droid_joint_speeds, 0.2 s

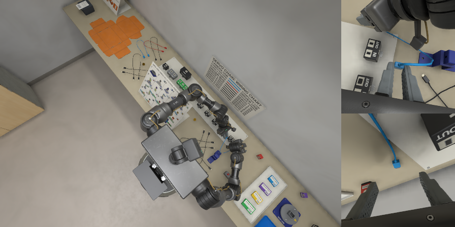R joints 31 28 -44 98 -16 -84 -97, 619 -272 848, 61 -29 -73, 43 90 0, 72. L joints 81 5 -99 82 -44 2 74, 526 -118 917, 1 -59 -81, -100 0 0, 15. Torso joints 777. Base. Camera -61 -8 2284, 25 22 -94, 78 -63 6

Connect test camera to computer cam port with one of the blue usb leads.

[-0.05, -0.04, 0.09, 0.01, -0.02, -0.03, -0.04, 0.34, 0.00, 0.00, 0.00, 0.01, 0.00, -0.01, 0.00, 1.00, 0.000, 0.000, 0.000, 0.00]
